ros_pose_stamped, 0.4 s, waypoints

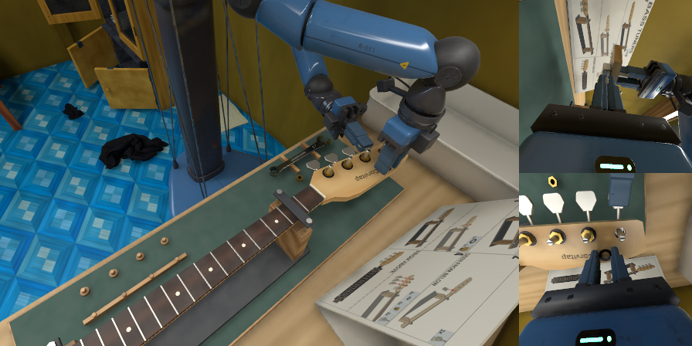R 595 19 159, 0 0 -100, 12 99 0, 23. L 519 63 124, 94 -34 0, 0 0 100, 4. Base. Camera 697 -456 605, -44 44 -78, 66 75 6
right_pose: {position: {x: 0.5946, y: 0.0193, z: 0.1591}, orientation: {x: -0.059, y: -0.998, z: 0.001, w: 0.001}}
right_gripper: {position: 0.0226}
left_pose: {position: {x: 0.5193, y: 0.0633, z: 0.1236}, orientation: {x: 0.579, y: 0.408, z: 0.404, w: 0.579}}
left_gripper: {position: 0.0037}
base: {forward: 0.0000, left: 0.0000, turn_left: 0.000}

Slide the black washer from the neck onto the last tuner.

right_pose: {position: {x: 0.5938, y: 0.0196, z: 0.1667}, orientation: {x: -0.058, y: -0.998, z: 0.000, w: 0.001}}
right_gripper: {position: 0.0003}
left_pose: {position: {x: 0.5188, y: 0.0634, z: 0.1239}, orientation: {x: 0.578, y: 0.408, z: 0.404, w: 0.579}}
left_gripper: {position: 0.0000}
base: {forward: 0.0001, left: 0.0000, turn_left: 0.000}
